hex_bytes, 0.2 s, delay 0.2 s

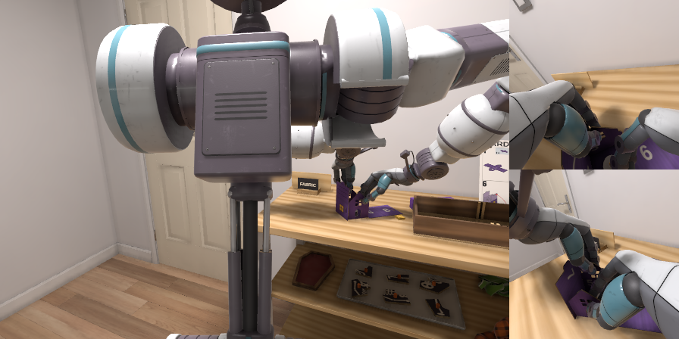R 393 395 1046, -67 74 -10, -14 1 99, 6, tips 22 49 150, 29 74 154, 6 77 154. L 351 381 1125, 19 98 5, 18 1 -98, 0, tips 23 -52 150, 29 -69 153, 6 -69 153. Base. Camera 473, -1 24 97, 100 4 0

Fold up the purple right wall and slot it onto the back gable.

80E7FD748800800800C5B7F379080980D85780280084680C800800800800800800FFF800800800800800800800800800800800800
